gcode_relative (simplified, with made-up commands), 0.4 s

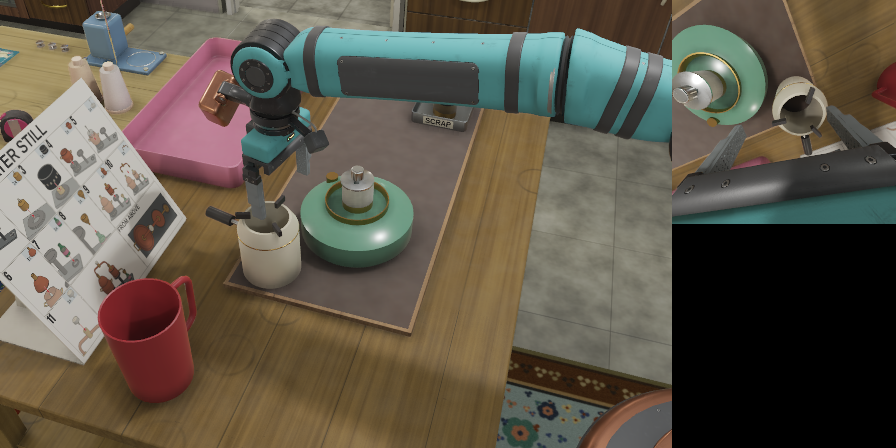R 741 417 177, 0 -1 -100, -35 94 0, 110. Base. Camera 58 835 857, 58 -44 -69, -61 -79 -1

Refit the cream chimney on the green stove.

G91 G1 X0.7 Y12.4 Z-0.2
